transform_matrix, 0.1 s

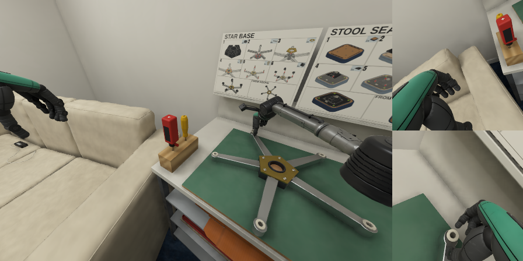R 783 -312 58, 5 -4 -100, 96 -28 6, 24, tips 15 18 124, 15 71 125, 7 44 69, -10 42 63, -21 39 58. L 461 365 283, -1 -1 -100, -98 20 1, 62, tips 15 -8 124, 21 -85 126, 4 -85 125, -12 -86 122, -27 -88 109. Base. Head 0 20. Camera 190 0 437, 84 0 -54, 0 -100 0
right matrix: 0.280 0.959 0.051 0.783 0.960 -0.278 -0.043 -0.312 -0.027 0.061 -0.998 0.058; gripper: 0.024; thumb: 0.015 0.018 0.124; index: 0.015 0.071 0.125; middle: 0.007 0.044 0.069; ring: -0.010 0.042 0.063; little: -0.021 0.039 0.058
left matrix: -0.200 -0.980 -0.008 0.461 -0.980 0.200 -0.005 0.365 0.007 0.007 -1.000 0.283; gripper: 0.062; thumb: 0.015 -0.008 0.124; index: 0.021 -0.085 0.126; middle: 0.004 -0.085 0.125; ring: -0.012 -0.086 0.122; little: -0.027 -0.088 0.109
base: 0.000 0.000 0.000
head: 0.001 0.352

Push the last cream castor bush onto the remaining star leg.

right matrix: 0.279 0.959 0.052 0.783 0.960 -0.277 -0.044 -0.312 -0.027 0.062 -0.998 0.058; gripper: 0.030; thumb: 0.014 0.013 0.124; middle: 0.006 0.044 0.071; ring: -0.010 0.042 0.065; little: -0.021 0.039 0.059
left matrix: -0.200 -0.980 -0.009 0.461 -0.980 0.200 -0.005 0.364 0.007 0.007 -1.000 0.283; little: -0.027 -0.087 0.109
base: 0.000 0.000 0.001
